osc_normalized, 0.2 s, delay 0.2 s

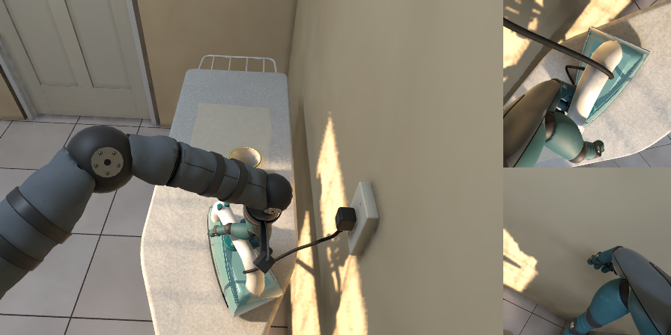R 382 20 1421, 0 0 -100, 100 0 0, 96, tips 15 -12 123, 21 106 124, 4 106 125, -13 107 122, -28 104 102. L 363 490 998, -75 19 -63, -66 -20 73, 54, tips 15 -12 124, 21 -78 125, 4 -82 125, -12 -82 122, -27 -85 109. Camera 404 78 1653, 0 68 -73, 100 3 4

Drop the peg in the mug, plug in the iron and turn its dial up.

[-0.003, 0.000, 0.001, 0.000, 0.000, 0.000, -1.00, 0.000, 0.000, 0.000, 0.000, 0.000, 0.000, 0.000, 0.000, 0.000, 0.000, 0.000, 0.000, 0.000, 0.000, 0.000, -0.023, 0.038, 0.003, 0.000, 0.000, 0.000, -0.29, 0.000, 0.000, 0.000, 0.000, 0.000, 0.000, 0.000, 0.000, 0.000, 0.000, 0.000, 0.000, 0.000, 0.000, 0.000]
